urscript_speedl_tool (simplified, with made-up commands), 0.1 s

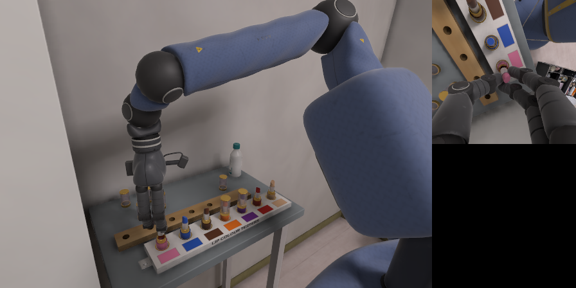R -132 377 454, 6 99 -9, 12 -10 -99, 0, tips 0 -13 175, 15 16 179, -15 0 174. Base. Camera 469, 1 37 93, 100 -2 0

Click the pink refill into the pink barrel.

speedl(in_tool([0.002, -0.006, 0.025, -0.01, -0.02, -0.01]), a=5)
rq_move(255)
set_thumb([0.000, 0.000, 0.000])
set_index([0.000, 0.000, 0.000])
set_middle([0.000, 0.000, 0.000])
set_base([0.000, 0.000, 0.00])
